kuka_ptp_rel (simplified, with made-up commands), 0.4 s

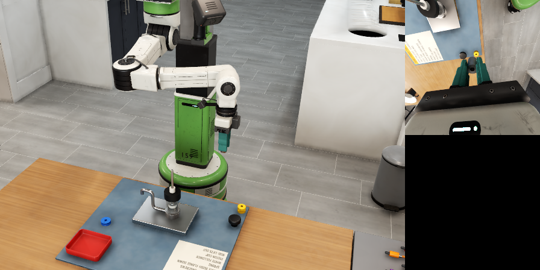R joints 1 87 -87 108 88 -94 17, 700 377 280, 0 0 -100, -100 -1 0, 21. Torso joints 560. Base. Camera 1951 705 1078, -82 -27 -51, -32 95 2

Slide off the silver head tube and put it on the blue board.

PTP_REL {A1 -1.34, A2 -7.85, A3 -7.75, A4 -2.72, A5 -9.80, A6 5.43, A7 -0.46}
GRIP(0.0)
